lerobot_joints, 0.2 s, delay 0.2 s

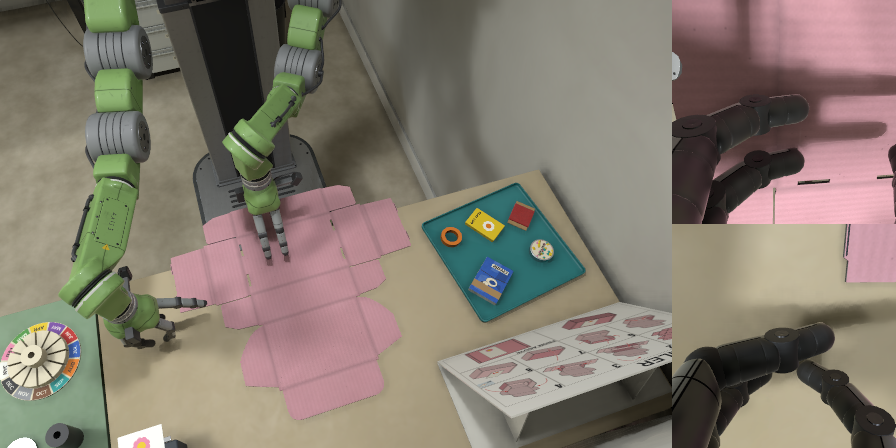R joints 13 35 24 40 142 125 34, 635 -302 813, 0 10 -99, 0 99 10, 69, tips 18 19 128, 18 104 128, -18 16 149, -18 -16 149. L joints -33 -5 45 74 123 139 -21, 462 -30 811, 12 0 -99, 99 0 12, 61, tips 19 83 143, 18 6 136, -18 6 136, -18 79 144. Torso joints 656. Base. Camera 1039 -62 1826, -46 15 -88, 30 95 1
{"right_j1.pos": 13.2, "right_j2.pos": 35.5, "right_j3.pos": 24.2, "right_j4.pos": 39.7, "right_j5.pos": 141.8, "right_j6.pos": 125.4, "right_j7.pos": 33.7, "right_grip.pos": 55, "right_thumb_x.pos": 18.4, "right_thumb_y.pos": 18.7, "right_thumb_z.pos": 128.4, "right_index_x.pos": 18.4, "right_index_y.pos": 103.6, "right_index_z.pos": 127.6, "right_middle_x.pos": -18.4, "right_middle_y.pos": 16.1, "right_middle_z.pos": 149.4, "right_ring_x.pos": -18.4, "right_ring_y.pos": -16.1, "right_ring_z.pos": 149.4, "left_j1.pos": -33.0, "left_j2.pos": -4.5, "left_j3.pos": 44.8, "left_j4.pos": 73.9, "left_j5.pos": 123.1, "left_j6.pos": 138.5, "left_j7.pos": -21.2, "left_grip.pos": 48, "left_thumb_x.pos": 18.6, "left_thumb_y.pos": 82.6, "left_thumb_z.pos": 143.1, "left_index_x.pos": 18.4, "left_index_y.pos": 5.6, "left_index_z.pos": 136.2, "left_middle_x.pos": -18.4, "left_middle_y.pos": 5.6, "left_middle_z.pos": 136.2, "left_ring_x.pos": -18.4, "left_ring_y.pos": 79.1, "left_ring_z.pos": 144.4, "t1.pos": 655.6, "forward.pos": 0.0, "left.pos": 0.0, "turn_left.pos": 0.0}

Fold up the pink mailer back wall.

{"right_j1.pos": 13.1, "right_j2.pos": 35.9, "right_j3.pos": 23.7, "right_j4.pos": 39.5, "right_j5.pos": 142.0, "right_j6.pos": 125.0, "right_j7.pos": 34.0, "right_grip.pos": 52, "right_thumb_x.pos": 18.4, "right_thumb_y.pos": 21.5, "right_thumb_z.pos": 121.7, "right_index_x.pos": 18.4, "right_index_y.pos": 103.7, "right_index_z.pos": 127.5, "right_middle_x.pos": -18.4, "right_middle_y.pos": -1.5, "right_middle_z.pos": 141.4, "right_ring_x.pos": -18.4, "right_ring_y.pos": 5.5, "right_ring_z.pos": 140.4, "left_j1.pos": -32.4, "left_j2.pos": -3.5, "left_j3.pos": 39.7, "left_j4.pos": 74.5, "left_j5.pos": 127.6, "left_j6.pos": 132.2, "left_j7.pos": -17.2, "left_grip.pos": 46, "left_thumb_x.pos": 18.7, "left_thumb_y.pos": 79.6, "left_thumb_z.pos": 144.1, "left_index_x.pos": 18.4, "left_index_y.pos": 5.7, "left_index_z.pos": 136.4, "left_middle_x.pos": -18.4, "left_middle_y.pos": 5.7, "left_middle_z.pos": 136.4, "left_ring_x.pos": -18.4, "left_ring_y.pos": 79.0, "left_ring_z.pos": 144.6, "t1.pos": 655.6, "forward.pos": 0.1, "left.pos": 0.0, "turn_left.pos": 0.0}
